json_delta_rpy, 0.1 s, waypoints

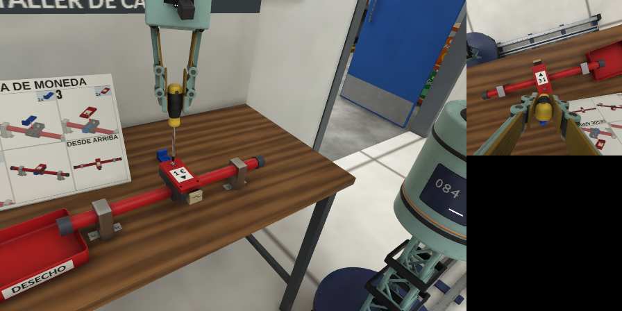R 662 -461 1113, 0 0 -100, 91 -41 0, 32. Base. Camera 980 128 1420, -55 -63 -55, -80 59 12

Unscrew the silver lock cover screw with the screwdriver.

{"arm": {"position": {"x": 1.2, "y": 0.0, "z": 0.6}, "rotation": {"roll": 0.0, "pitch": 0.0, "yaw": -21.0}, "grip": 0.00}, "base": {"forward": 0.4, "left": -0.1, "turn_left": 0.0}}
